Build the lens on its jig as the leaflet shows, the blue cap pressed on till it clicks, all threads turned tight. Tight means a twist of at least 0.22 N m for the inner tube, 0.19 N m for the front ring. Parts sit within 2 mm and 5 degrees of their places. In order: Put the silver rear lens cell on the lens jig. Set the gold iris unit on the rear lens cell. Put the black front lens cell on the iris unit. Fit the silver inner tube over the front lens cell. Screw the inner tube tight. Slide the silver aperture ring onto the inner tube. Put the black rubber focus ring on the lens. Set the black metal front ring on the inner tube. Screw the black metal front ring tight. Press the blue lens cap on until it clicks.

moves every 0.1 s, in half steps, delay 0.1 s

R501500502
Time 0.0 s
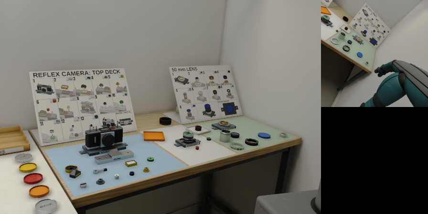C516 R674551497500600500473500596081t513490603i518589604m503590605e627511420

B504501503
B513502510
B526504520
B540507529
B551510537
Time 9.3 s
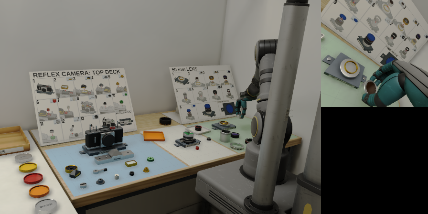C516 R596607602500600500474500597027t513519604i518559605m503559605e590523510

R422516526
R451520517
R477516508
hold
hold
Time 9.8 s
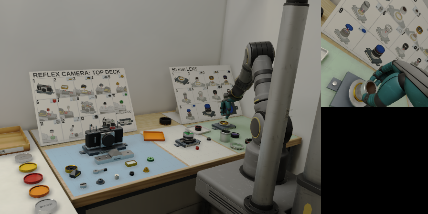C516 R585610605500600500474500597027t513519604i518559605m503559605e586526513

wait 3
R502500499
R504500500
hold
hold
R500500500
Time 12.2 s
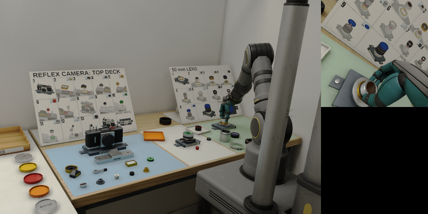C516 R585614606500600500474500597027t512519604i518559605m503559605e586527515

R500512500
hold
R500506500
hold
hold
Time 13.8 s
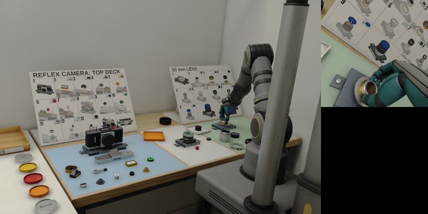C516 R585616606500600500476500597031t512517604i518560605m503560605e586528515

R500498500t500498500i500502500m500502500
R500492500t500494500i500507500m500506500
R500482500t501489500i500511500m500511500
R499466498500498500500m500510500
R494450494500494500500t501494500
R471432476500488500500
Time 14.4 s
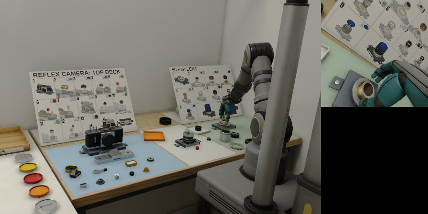C516 R585612605500600500475500597051t513507605i518571605m503571605e585527514

R444422453500482500500
R412436425500474500500
R394458408500470500500
R382482400498466501500
R378494397498464501500
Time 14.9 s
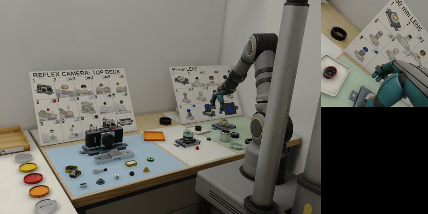C516 R569599592500600501460499591054t513506604i518572605m503572605e584518501

R378500397498462501500
R378500397498460501500
R380500396497460499500
R380500396499458498500
R380500396500458500500
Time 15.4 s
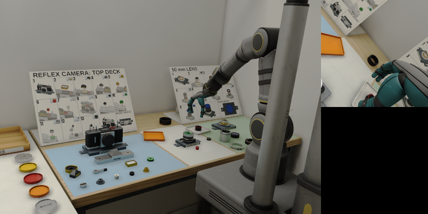C516 R542599569500600500434500576054t513506604i518572605m503572605e584513487

R378500397498456501500
R378500397498456501500
R378500397498454501500
R381500398498454501500
R381500398498454501500
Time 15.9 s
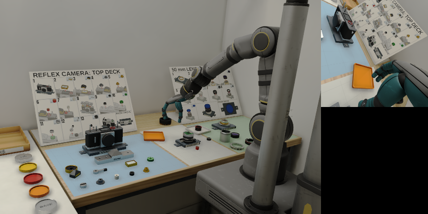C516 R512599543500600500411500546054t513506604i518572605m503572605e581513483

R381500398498454501500
R378498397498454501500
R378498397500454500500
R379498399501456502500
R381500398499458503500
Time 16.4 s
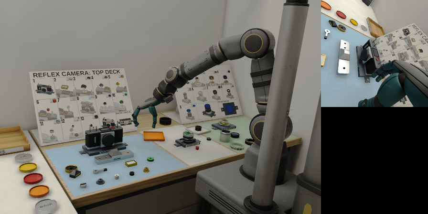C516 R487599522501600500401501515054t513506604i518572605m503572605e574515485

R381500398499458503500
R381500398498458501500
R379498399498460501500
R379498399498462501500e410554496
R379502399499464503500
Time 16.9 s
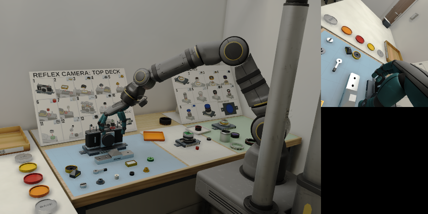C516 R460599499501600500401501483054t513506604i518572605m503572605e558522489

R382516400499466503500
R388534405499468503500
R410566425499472503500
R435590446501476502500
R464588473501484502500
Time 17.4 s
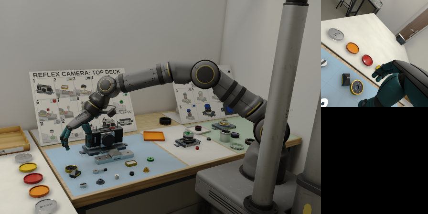C516 R436607478501600500409501459054t513506604i518572605m503572605e536541486

R484568489
R496538500499496503500
hold
hold
hold
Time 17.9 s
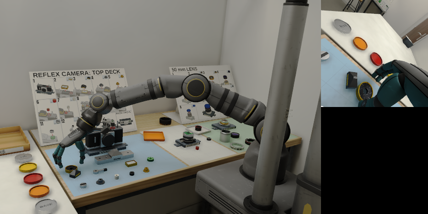C516 R433618476500600500412500453054t513506604i518572605m503572605e530552485

hold
hold
hold
R502498503
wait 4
R501502502
R501506502
R501510502
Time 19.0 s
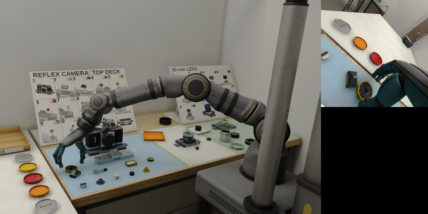C516 R433619476500600500412500453054t513506604i518572605m503572605e530552486

R500510504
R502510503
R501510502t500504500i500497500m500497500
R502510499m500499500
R500510500t500509500i500495500m500497500
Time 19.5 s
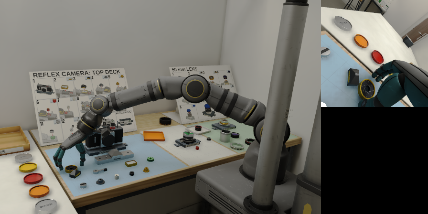C516 R433621476500600500411500454053t513506604i518572605m503572605e530553486

R501506502500502500500t500504500i500496500m500496500
R501504502500504500500t500508500i500491500m500490500
Rt500510500i500488500m500488500
Rt500507500i500492500m500491500
Rt500504499i499498499m500502499
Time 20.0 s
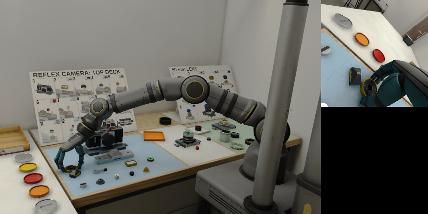C516 R432623476500600500411500455036t513515605i518563605m503563605e530554486

Rt501512498i499496499m500502499
Rt501514497i499494499m500501499
R501494502m500498499
R501476502t501514497i500488498m500494499
R501450502500502500500i500487497
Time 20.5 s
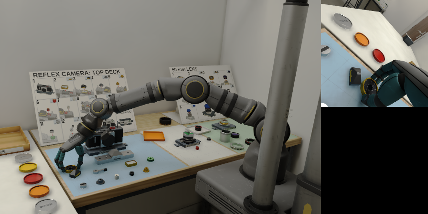C516 R433622476500600500411500455034t513518604i518564606m503564605e530553486

R505412504500504500500
R510380508500508500500
R520356516500510500500
R533350526500512500500
R555362546500512500500t501516496i499489498
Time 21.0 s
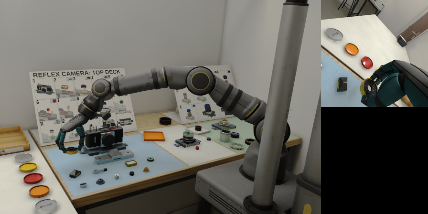C516 R434600478500600500409500459033t513516604i518562605m503562605e536541484

R577384565500512500500t501517496
R599422584500512500500
R613458596499514498500i499488498m501495499
R623484604499514498500
R625496608499516498500
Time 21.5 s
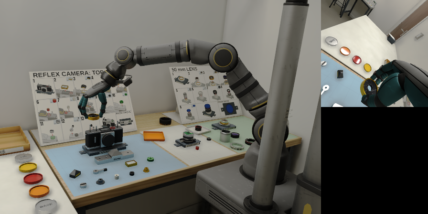C516 R451580492499600500405499468033t512517604i518563605m503562605e551526487

R627500607499516498500
R626502605499516498500
R626502605501516497500
R625500608502516499500
R625500608502516499500
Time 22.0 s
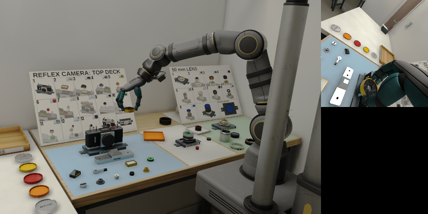C516 R478580515499600500402499480033t512517604i518563605m504562605e571516487

R625500608499518498500
R625502608499518498500
R625502608499518498500t503516497
R625500608500516500500
R624500606500516500500
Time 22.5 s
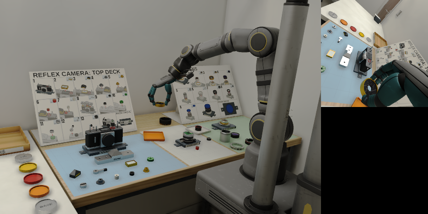C516 R506580538499600500400499493033t513517604i518563605m504562605e580513485

R624500606501518497500
R623500604501518497500
R623500604501518497500
R623502604500516500500t500517496m500496499
R624500606500516500500e503522560
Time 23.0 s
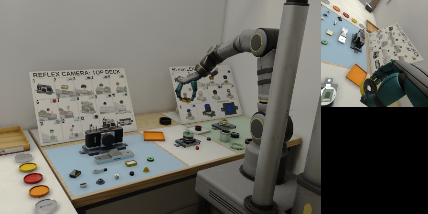C516 R534580562500600500400500507033t514516605i518563605m504562605e583514491

R624500606500516500500
R621500605502516499500
R623502604502516499500
R623510604502514499500
R618526600500514500500
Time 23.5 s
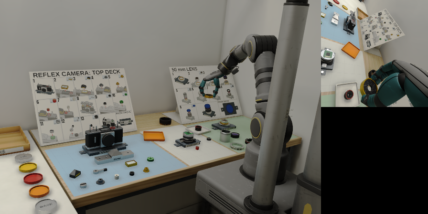C516 R564580587500600500402500520033t513517604i518563605m503562605e587524510

R605560590500514500500
R587594573500512500500
R558620551502510499500
R535626532502510499500
R514606515502508499500
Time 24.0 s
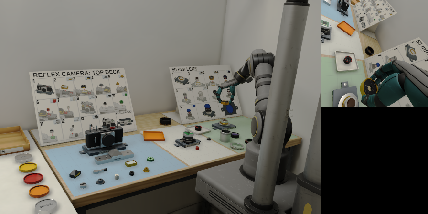C516 R584597604500600499404500528033t513517604i518563605m503562605e594539526

R506578506
R500540500
R499518498
hold
hold
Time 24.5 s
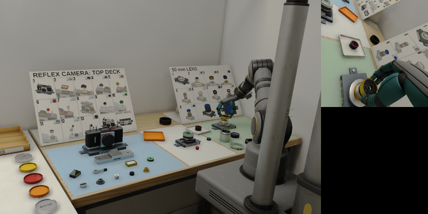C516 R586610605500600499405500531033t513517604i518563605m503562605e595542527

R498498501
hold
R498502501
R498506501
R498510501
R500512500
R500512500
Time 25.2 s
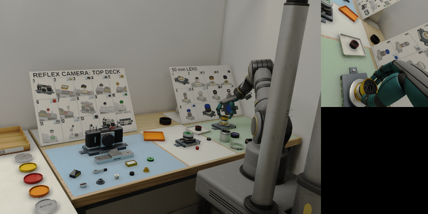C516 R586611606500600500405500531033t513517604i518563605m503562605e594542528

R500512500
R500510500
R500510500
hold
hold
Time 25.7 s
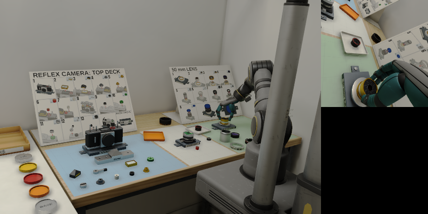C516 R586614606500600500405500531033t513517604i518563605m503562605e595543528

hold
R500502500500504500500t501508499i500494499m500498500
Rt500499500i500499500m500499500
R500500500500504500500i500501500m500501500
Rt500499500i500502500m500502500
Rt500499500i500503500m500503500
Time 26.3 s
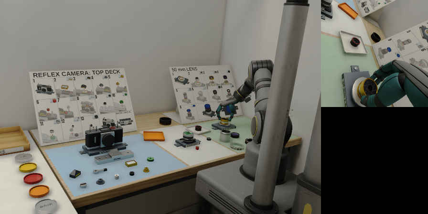C516 R586614606500600500406500533037t513514605i518564606m503563605e595543528

R500498500t500498500i500503500m500503500
R498492501t500491500i500508500m500508500
R499484498
R501472494500502500500
R504464483500504500500
R509464451500510500500t500499500e489442457
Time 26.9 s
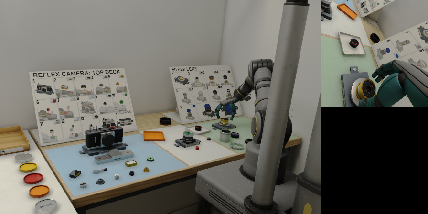C516 R586612605500600500406500534053t513507605i518572606m503571605e594541527

R516472417500514500500e488418432
R521486387500522500500
R524502373500524500500
R522526382500524500500
R519544403498520501500
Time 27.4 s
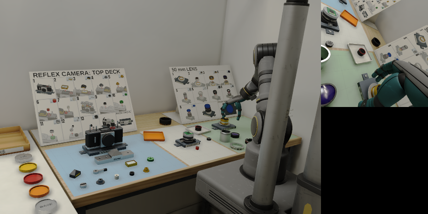C516 R589607587500600501411500545055t513505605i518573606m503572605e593525512

R512552440497514499500
R505546471
R502530492
hold
hold
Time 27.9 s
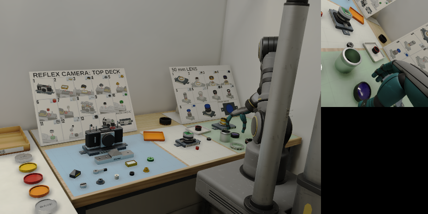C516 R592616574500600500416500554055t513505605i518573606m503572605e594521506

hold
hold
hold
R497500499
hold
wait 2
